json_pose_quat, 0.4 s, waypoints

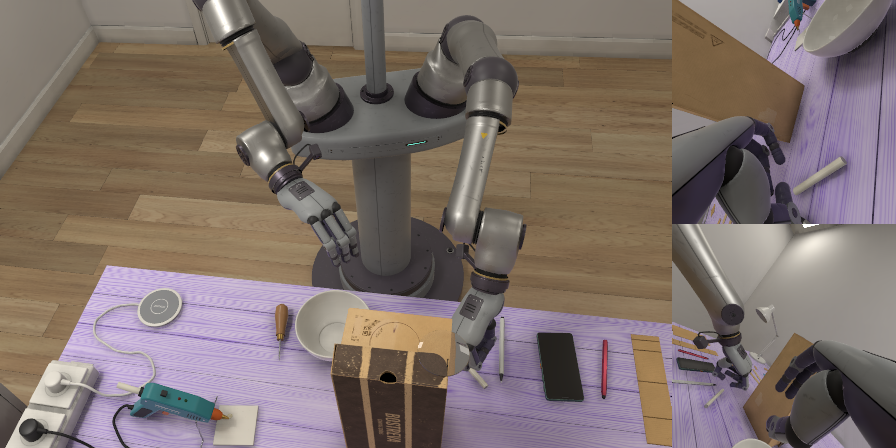R 599 -128 213, 48 33 -81, 71 40 58, 32, tips 17 27 137, 25 75 138, 5 76 138, -14 76 134. L 764 86 53, 29 22 -93, -63 78 -1, 5, tips 17 -32 112, 25 -70 114, 5 -36 98, -11 -31 88. Camera 1284 -113 1095, -65 -2 -76, 8 99 -9
{"right": {"position": [0.599, -0.128, 0.213], "rotation": [0.133, 0.473, 0.826, 0.275], "gripper": 0.032, "thumb": [0.017, 0.027, 0.137], "index": [0.025, 0.075, 0.138], "middle": [0.005, 0.076, 0.138], "ring": [-0.014, 0.076, 0.134]}, "left": {"position": [0.764, 0.086, 0.053], "rotation": [0.177, -0.329, 0.926, 0.055], "gripper": 0.005, "thumb": [0.017, -0.032, 0.112], "index": [0.025, -0.070, 0.114], "middle": [0.005, -0.036, 0.098], "ring": [-0.011, -0.031, 0.088]}}

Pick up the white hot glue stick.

{"right": {"rotation": [0.132, 0.473, 0.826, 0.276], "thumb": [0.017, 0.028, 0.137], "index": [0.025, 0.076, 0.138]}, "left": {"position": [0.766, 0.087, 0.051], "rotation": [0.180, -0.323, 0.927, 0.063], "gripper": 0.006, "thumb": [0.017, -0.031, 0.112], "index": [0.025, -0.071, 0.114]}}
